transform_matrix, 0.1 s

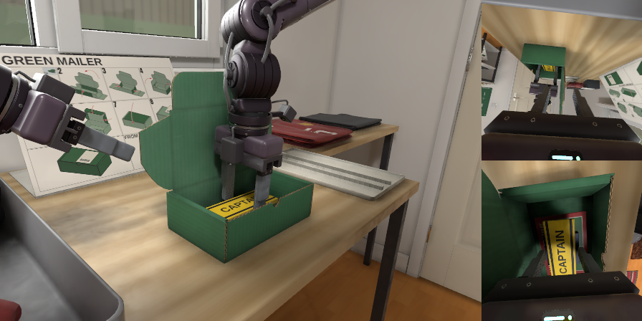R 427 -36 43, 5 0 -100, -100 2 -5, 64. L 489 157 156, 0 -86 -50, 100 0 0, 45. Base. Camera 78 354 276, 64 -70 -30, -73 -68 4
right matrix: -0.024 -0.998 0.050 0.427 -1.000 0.024 -0.002 -0.036 0.001 -0.050 -0.999 0.043; gripper: 0.064
left matrix: -0.003 1.000 -0.002 0.489 0.504 0.000 -0.863 0.157 -0.863 -0.004 -0.504 0.156; gripper: 0.045
base: 0.000 0.000 0.000

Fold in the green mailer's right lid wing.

right matrix: -0.024 -0.999 0.047 0.426 -1.000 0.024 0.003 -0.037 -0.004 -0.047 -0.999 0.046
left matrix: -0.003 1.000 -0.002 0.489 0.505 0.000 -0.863 0.157 -0.863 -0.004 -0.505 0.156
